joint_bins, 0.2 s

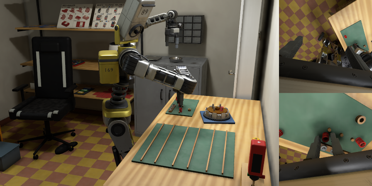R joints 68 12 -85 99 -111 94 -106, 367 21 36, 0 0 -100, 20 -98 0, 26. L joints 149 61 -124 99 -61 105 -125, 378 331 351, 0 0 -100, 35 -94 0, 110. Torso joints 468. Base. Camera -76 -1640 640, 11 95 -30, 99 -12 -1

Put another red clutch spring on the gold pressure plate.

128 128 128 128 128 128 128 11 128 128 128 128 128 128 128 255 128 128 128 128
